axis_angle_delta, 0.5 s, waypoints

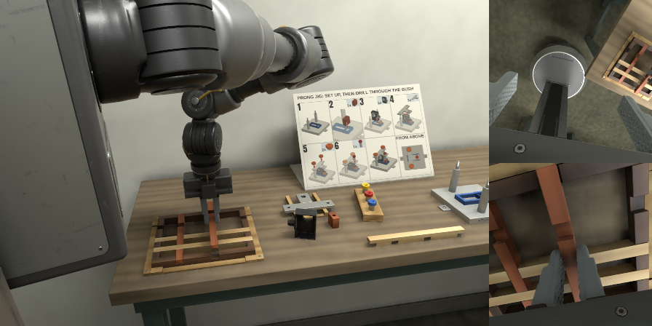R 393 -367 51, 0 0 -100, -24 -97 0, 15. L 458 -5 479, 0 0 -100, 0 -100 0, 110. Base. Camera -330 -188 525, 85 -32 -41, -37 -93 -5

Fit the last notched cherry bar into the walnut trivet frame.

right position: 0.0 0.0 -0.3; rotation: 0.09 -0.70 0.71 0.2; gripper: 0.0
left position: 0.0 0.0 0.0
base: 0.0 0.0 0.0
